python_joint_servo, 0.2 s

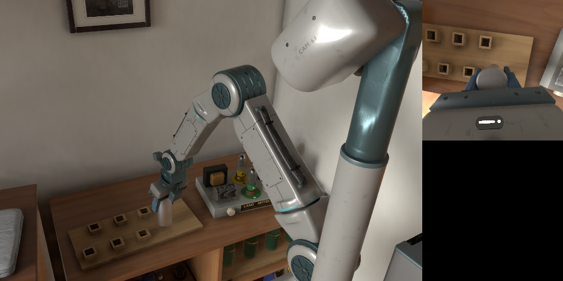R joints -11 40 1 109 -1 11 -1, 615 110 103, 34 7 -94, 21 -98 0, 50. Torso joints 496. Base. Camera -322 501 921, 74 -45 -50, -50 -87 3
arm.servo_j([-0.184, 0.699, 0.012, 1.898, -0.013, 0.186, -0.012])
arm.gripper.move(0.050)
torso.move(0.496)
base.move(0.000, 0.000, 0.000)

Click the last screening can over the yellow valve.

arm.servo_j([-0.125, 0.634, 0.013, 1.885, 0.006, 0.266, -0.007])
arm.gripper.move(0.040)
